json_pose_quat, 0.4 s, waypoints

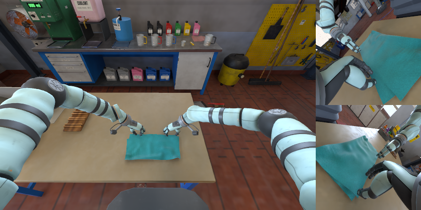R 447 -80 873, 0 1 -100, 0 100 1, 40, tips 13 13 104, 18 66 105, 3 66 106. L 451 117 873, 0 0 -100, 0 100 0, 14, tips 12 -26 104, 18 -52 105, 3 -53 105. Base. Head 0 45. Camera 87 0 1503, 69 0 -72, 0 -100 0
{"right": {"position": [0.447, -0.080, 0.873], "rotation": [0.001, -0.001, 1.000, 0.007], "gripper": 0.040, "thumb": [0.013, 0.013, 0.104], "index": [0.018, 0.066, 0.105], "middle": [0.003, 0.066, 0.106]}, "left": {"position": [0.451, 0.117, 0.873], "rotation": [0.001, -0.001, -1.000, -0.001], "gripper": 0.014, "thumb": [0.012, -0.026, 0.104], "index": [0.018, -0.052, 0.105], "middle": [0.003, -0.053, 0.105]}, "base": [0.000, 0.000, 0.000], "head": [0.001, 0.785]}

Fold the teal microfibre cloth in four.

{"right": {"position": [0.447, -0.081, 0.864], "rotation": [0.001, -0.001, 1.000, 0.008], "gripper": 0.041}, "left": {"position": [0.452, 0.117, 0.863], "thumb": [0.013, -0.027, 0.105], "middle": [0.003, -0.052, 0.105]}}
